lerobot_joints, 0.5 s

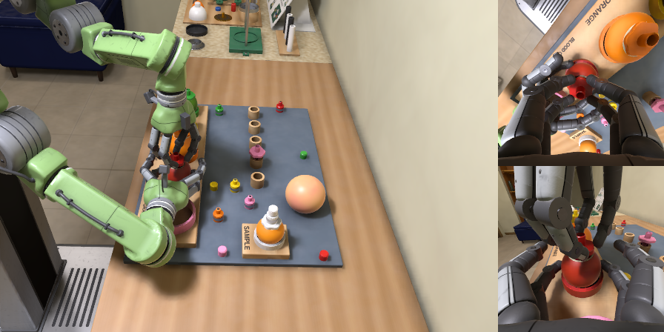R joints 24 -21 55 34 126 -133 24, 410 -87 942, 9 99 -11, 100 -9 0, 99, tips 19 -58 146, 18 57 146, -18 38 149, -18 -38 149. L joints -41 -13 76 42 48 -131 -47, 410 -84 972, 0 0 -100, 71 70 0, 15, tips 19 15 146, 18 -16 145, -18 -18 146, -18 18 146. Torso joints 805. Base. Camera 519 -843 1604, 6 76 -65, 100 -3 6
{"right_j1.pos": 24.1, "right_j2.pos": -20.6, "right_j3.pos": 55.2, "right_j4.pos": 33.8, "right_j5.pos": 125.8, "right_j6.pos": -133.0, "right_j7.pos": 24.4, "right_grip.pos": 79, "right_thumb_x.pos": 18.9, "right_thumb_y.pos": -57.8, "right_thumb_z.pos": 146.0, "right_index_x.pos": 18.4, "right_index_y.pos": 57.4, "right_index_z.pos": 146.5, "right_middle_x.pos": -18.4, "right_middle_y.pos": 37.8, "right_middle_z.pos": 148.7, "right_ring_x.pos": -18.4, "right_ring_y.pos": -38.0, "right_ring_z.pos": 149.2, "left_j1.pos": -40.5, "left_j2.pos": -13.3, "left_j3.pos": 76.1, "left_j4.pos": 41.5, "left_j5.pos": 47.8, "left_j6.pos": -131.3, "left_j7.pos": -46.9, "left_grip.pos": 12, "left_thumb_x.pos": 18.8, "left_thumb_y.pos": 14.9, "left_thumb_z.pos": 145.9, "left_index_x.pos": 18.4, "left_index_y.pos": -16.0, "left_index_z.pos": 145.2, "left_middle_x.pos": -18.4, "left_middle_y.pos": -17.8, "left_middle_z.pos": 146.1, "left_ring_x.pos": -18.4, "left_ring_y.pos": 17.7, "left_ring_z.pos": 146.5, "t1.pos": 805.0, "forward.pos": 0.0, "left.pos": 0.0, "turn_left.pos": 0.0}

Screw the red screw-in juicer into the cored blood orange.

{"right_j1.pos": 24.1, "right_j2.pos": -20.6, "right_j3.pos": 55.2, "right_j4.pos": 33.8, "right_j5.pos": 125.9, "right_j6.pos": -133.0, "right_j7.pos": 24.4, "right_grip.pos": 79, "right_thumb_x.pos": 18.9, "right_thumb_y.pos": -57.6, "right_thumb_z.pos": 146.1, "right_index_x.pos": 18.4, "right_index_y.pos": 57.7, "right_index_z.pos": 146.4, "right_middle_x.pos": -18.4, "right_middle_y.pos": 26.9, "right_middle_z.pos": 147.5, "right_ring_x.pos": -18.4, "right_ring_y.pos": -28.3, "right_ring_z.pos": 148.3, "left_j1.pos": -40.5, "left_j2.pos": -10.3, "left_j3.pos": 66.6, "left_j4.pos": 50.8, "left_j5.pos": 51.4, "left_j6.pos": -136.1, "left_j7.pos": -105.0, "left_grip.pos": 0, "left_thumb_x.pos": 18.1, "left_thumb_y.pos": 10.8, "left_thumb_z.pos": 144.5, "left_index_x.pos": 18.4, "left_index_y.pos": -10.4, "left_index_z.pos": 143.5, "left_middle_x.pos": -18.4, "left_middle_y.pos": -9.6, "left_middle_z.pos": 143.3, "left_ring_x.pos": -18.4, "left_ring_y.pos": 8.3, "left_ring_z.pos": 143.3, "t1.pos": 804.8, "forward.pos": 0.0, "left.pos": 0.0, "turn_left.pos": 0.0}
